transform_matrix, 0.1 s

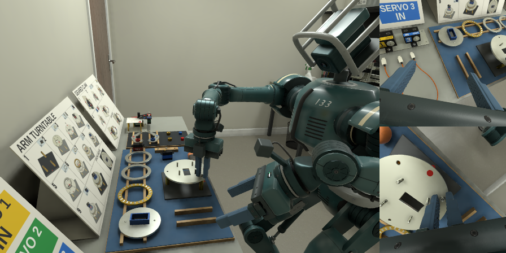R 482 41 79, 0 1 -100, -82 57 0, 13. L 490 309 170, 66 -39 -64, -51 -86 -1, 91. Base. Camera 650 693 495, -17 -92 -36, -98 17 3
right matrix: -0.567 -0.824 0.001 0.482 -0.824 0.567 0.006 0.041 -0.005 0.003 -1.000 0.079; gripper: 0.013
left matrix: 0.551 -0.509 0.661 0.490 -0.333 -0.861 -0.385 0.309 0.765 -0.008 -0.644 0.170; gripper: 0.091
base: 0.000 0.000 0.000

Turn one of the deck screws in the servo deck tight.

right matrix: -0.569 -0.823 0.001 0.481 -0.823 0.569 0.005 0.041 -0.005 0.001 -1.000 0.079; gripper: 0.000
left matrix: 0.552 -0.509 0.661 0.490 -0.333 -0.861 -0.385 0.309 0.765 -0.007 -0.644 0.170
